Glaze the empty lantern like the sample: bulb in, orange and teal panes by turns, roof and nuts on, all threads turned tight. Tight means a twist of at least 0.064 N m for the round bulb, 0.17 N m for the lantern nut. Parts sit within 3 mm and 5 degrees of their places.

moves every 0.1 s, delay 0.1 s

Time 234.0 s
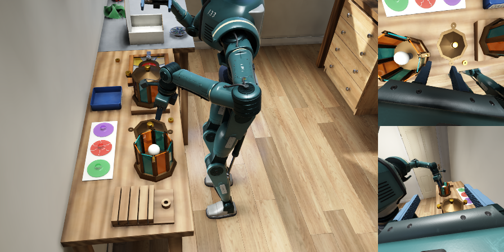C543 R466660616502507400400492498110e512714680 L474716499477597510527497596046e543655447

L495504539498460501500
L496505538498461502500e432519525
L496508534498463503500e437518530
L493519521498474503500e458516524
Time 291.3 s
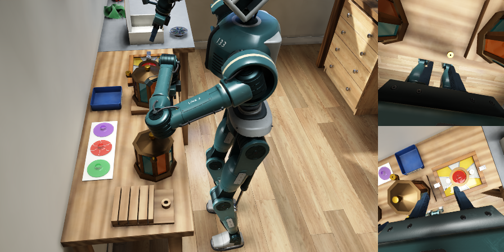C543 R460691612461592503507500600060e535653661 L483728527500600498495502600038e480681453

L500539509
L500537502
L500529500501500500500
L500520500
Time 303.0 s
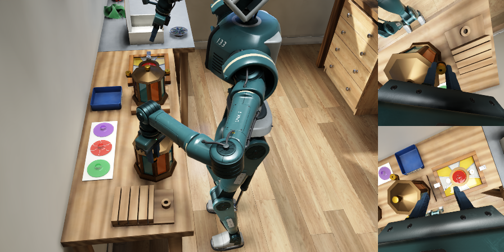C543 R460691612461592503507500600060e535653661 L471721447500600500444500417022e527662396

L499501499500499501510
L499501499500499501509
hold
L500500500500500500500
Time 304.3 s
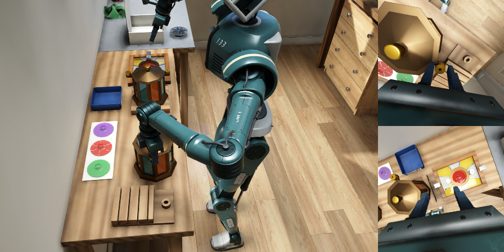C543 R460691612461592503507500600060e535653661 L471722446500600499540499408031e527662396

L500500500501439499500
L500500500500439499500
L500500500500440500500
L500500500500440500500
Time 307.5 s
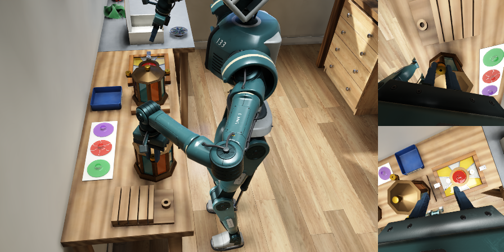C543 R460691612461592503507500600060e535654661 L471721446500600499407500538022e527665396

L502500500500561501500e501495499
L502500500500562501500
L502500499500562501500
L502500499500562501500
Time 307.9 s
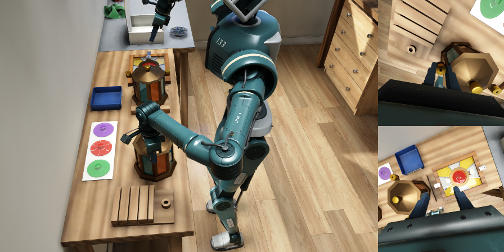C543 R460691612461592503507500600060e535653661 L470721447500600499481501598022e526664396

L502500499500562501500
L502500498500561501500
L502500498499561501500
L502500498499561501500
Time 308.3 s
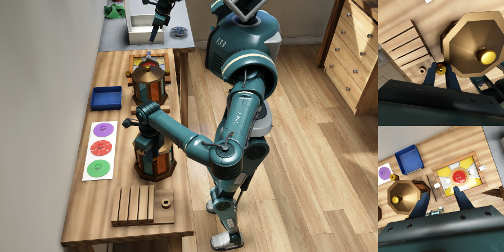C543 R460692612461592503507500600060e535653661 L471721447500600500564500576022e527664396

L502500498499562501500e501496499
L501500497499562501500
L501500497499561501500
L501500497499561502500
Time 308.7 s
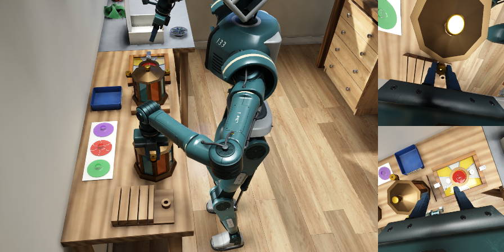C543 R460692612461592503507500600060e535654661 L471722447500600500600500509022e526663396

L500500497499561502500
L500500497499561502500
L500500498499562501500
L499500498500562501500e501497499
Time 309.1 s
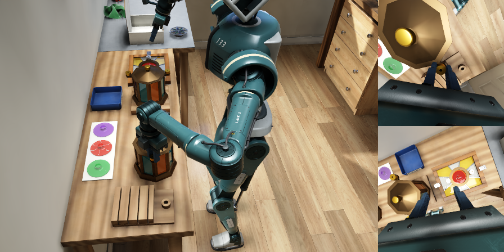C543 R460691612461592503507500600060e535654661 L471722447500600499562500422022e527663396

L499500498500562502500
L499500498500560502500
L499500499500551502500
L499500499500540501500
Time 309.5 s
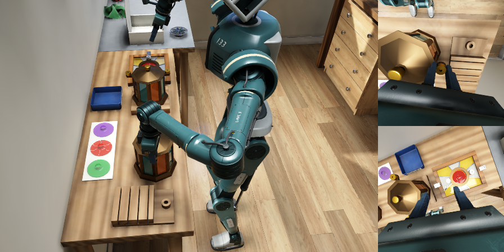C543 R460691612461592503507500600060e535653661 L471722447500600500479500402022e527662396

L499500499500523501500
L499500499500509501500
hold
hold
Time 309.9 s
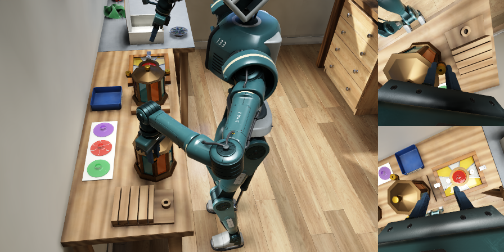C543 R460691612461592503507500600060e535653661 L471722447500600500444500417022e527663396

L499500500500499501510
L499500500500499501509
L500500500
hold
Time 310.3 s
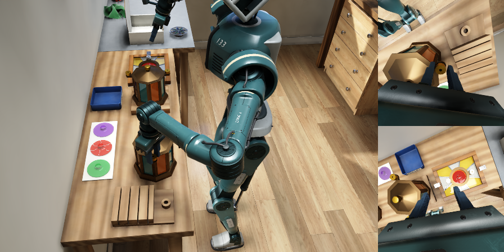C543 R460691612461592503507500600060e535653661 L471722447500600500444499417031e527663396

L500500500500497500500
L500500500500481499500
L500500500500462499500e499498500
L500500500500449499500
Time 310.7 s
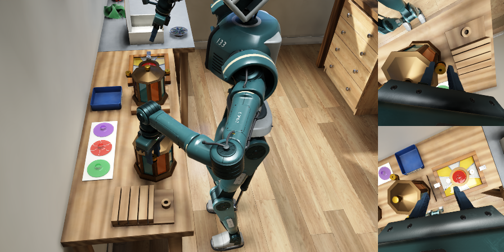C543 R460691612461592503507500600060e535653661 L471722446500600500453499411031e527663396

L500500500500443500500
L500500500500440499500
L500500500500439499500
L500500500501439499500
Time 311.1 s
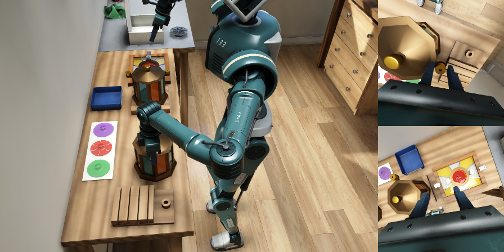C543 R460691612461592503507500600060e535653661 L471722446500600499530499405031e527663396

L500500500501440500500e502498499
L500500500500440500500
L500500500500440499500
L500500500500439499500
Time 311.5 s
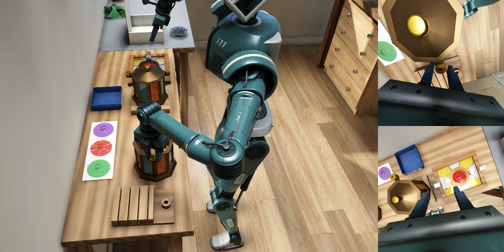C543 R460691612461592503507500600060e535654661 L471722446499600499588500452031e527663396

L500500500500439499500
L500500500500440500500
L500500500501440500500
L500500500501440499500e500498500
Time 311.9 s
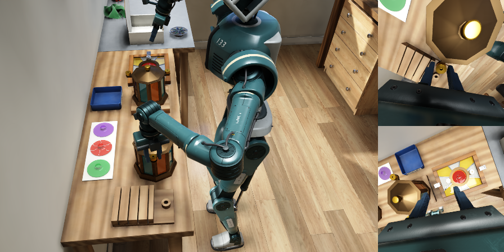C543 R460691612461592503507500600060e535654661 L471722447500600499593500536031e527664396

L500500500501439499500
L500500500500440499500
L501500500500440499500
L500500500500440499500
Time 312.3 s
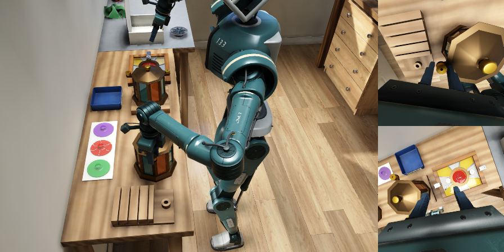C543 R460691612461592503507500600060e535653661 L471722446500600500522500598031e527664396

L500500500500439500500
L500500500500439499500
L500500500500440499500
L500500500500440499500e499498500
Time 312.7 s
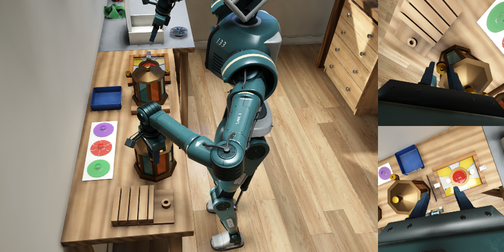C543 R460691612461592503507500600060e535653661 L471722446500600499439500580031e527665396

L500500500500441499500
L500500500501449500500
L500501500501459500500
L500500500500472500500
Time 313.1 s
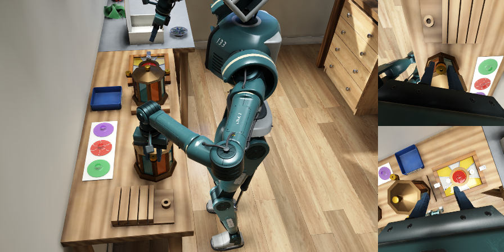C543 R460691612461592503507500600060e535653661 L471722447500600499401500510031e527664396

L500500500500483499493
L500500500500492499500
L500500500500497500493
hold
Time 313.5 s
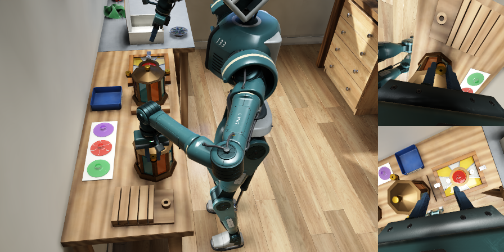C543 R460691612461592503507500600060e535653661 L471722446500600499402500481024e527665396

L500500500500500500493
hold
L500500500500504500493
L500500500500520500500
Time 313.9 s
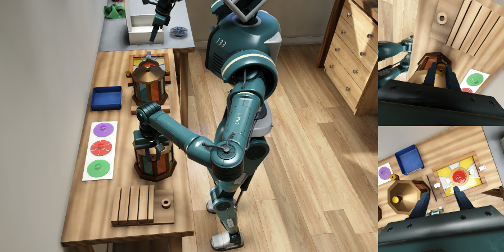C543 R460691612461592503507500600060e535653661 L471722446500600499402500481022e527665396

L500500500500538501500
L501500501500552501500
L501500501499558501500
L501500501500561501500e499496500
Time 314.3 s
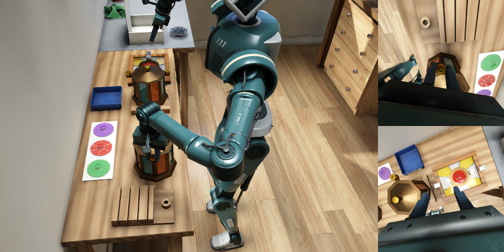C543 R460691612461592503507500600060e535653661 L471722446500600500407500538022e527665396

L501500500500562501500
L502500500500562501500
L502500500500562501500
L502500500500561501500
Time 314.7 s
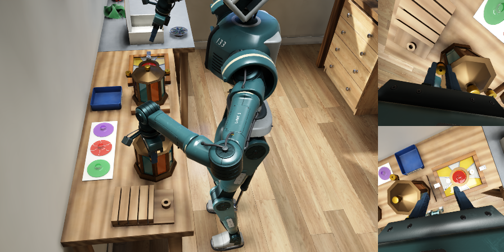C543 R460692612461592503507500600060e535653661 L470722447500600499471501596022e527664396

L502500499500561501500
L502500499500562501500
L502500499500562501500e503496498
L502500498499561501500
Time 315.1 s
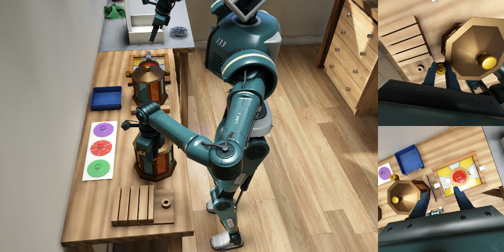C543 R460692612461592503507500600060e535653661 L471722447500600500546501589022e527664396

L502500498499561501500
L502500498499561501500
L501500497499561501500
L501500497499561501500
